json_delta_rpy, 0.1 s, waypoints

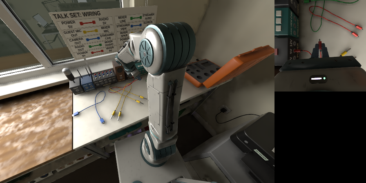R 500 -58 91, 9 -48 -87, -98 -18 0, 10. Base. Camera -3 125 547, 62 -21 -75, -32 -95 0

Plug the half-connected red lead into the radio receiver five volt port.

{"arm": {"position": {"x": 10.3, "y": 97.9, "z": 9.4}, "rotation": {"roll": -0.2, "pitch": 0.1, "yaw": 22.9}, "grip": 0.00}, "base": {"forward": 0.2, "left": 0.0, "turn_left": 0.0}}
